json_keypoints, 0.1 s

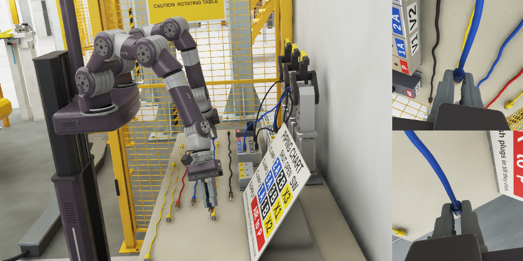R 446 -485 111, 13 -45 -88, 95 -20 24, 13. L 437 128 109, 16 37 -92, -98 -4 -19, 14. Base. Camera 521 -1586 702, -8 95 -31, 99 6 -8
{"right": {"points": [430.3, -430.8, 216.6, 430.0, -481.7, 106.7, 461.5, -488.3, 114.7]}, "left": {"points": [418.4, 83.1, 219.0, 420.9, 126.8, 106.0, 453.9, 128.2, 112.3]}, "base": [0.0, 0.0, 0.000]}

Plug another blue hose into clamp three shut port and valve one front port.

{"right": {"points": [431.4, -410.0, 241.4, 443.5, -451.2, 128.9, 462.0, -457.0, 134.9]}, "left": {"points": [421.5, 104.4, 240.8, 432.8, 137.2, 125.5, 452.2, 140.6, 130.2]}, "base": [-0.1, 0.1, 0.000]}
